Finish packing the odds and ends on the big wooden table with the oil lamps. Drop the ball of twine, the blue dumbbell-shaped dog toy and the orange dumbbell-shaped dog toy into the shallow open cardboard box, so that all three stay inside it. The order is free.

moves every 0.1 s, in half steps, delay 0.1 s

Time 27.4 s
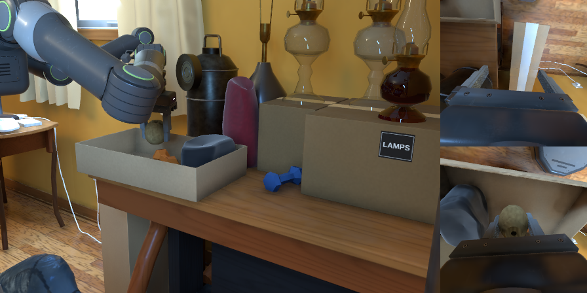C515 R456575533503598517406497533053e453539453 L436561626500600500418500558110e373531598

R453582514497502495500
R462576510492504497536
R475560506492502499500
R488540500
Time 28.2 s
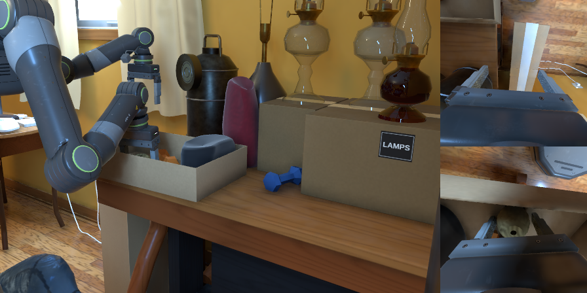C515 R447595536505599513406500535090e425568464 L436561626500600500418500558110e373531598

hold
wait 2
R500472502502500500500
R503444505504502503500
R509420510507504507500
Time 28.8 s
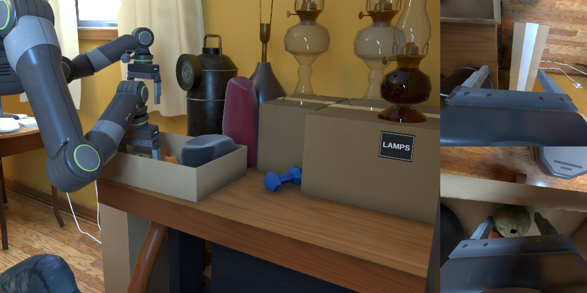C515 R448591536505599514406500535089e431565463 L435561626500600500418500558110e373531598

R514406513509508510494
R532404505505512509500
R549412496499514506483
R573432488494514497500
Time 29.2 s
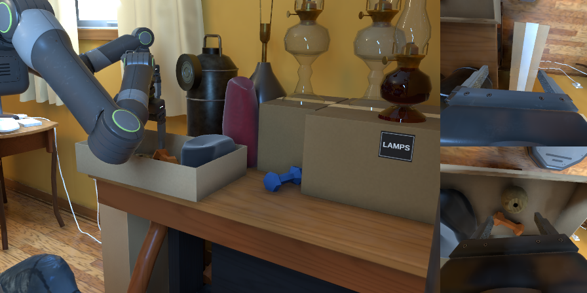C515 R454571538500598518409493541089e457538459 L436561626500600500418500558110e373531598

R592452481494512489476
R601468478494512485500
R604476475494514485500
R604482473498516486500
